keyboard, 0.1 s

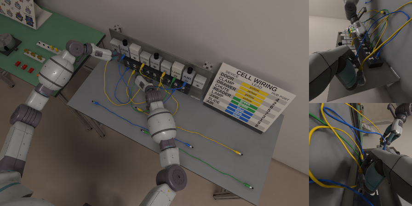R -56 1199 742, 27 60 75, -85 -21 48, 1, tips 24 44 133, 27 73 136, 9 56 78. L -260 1067 847, 35 62 70, -90 0 44, 0, tips 24 -44 133, 27 -73 136, 9 -56 79. Base. Camera 1279, 0 91 42, 100 0 0

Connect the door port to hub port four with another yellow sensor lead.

R> w1 x1 L> d1 w1 x1
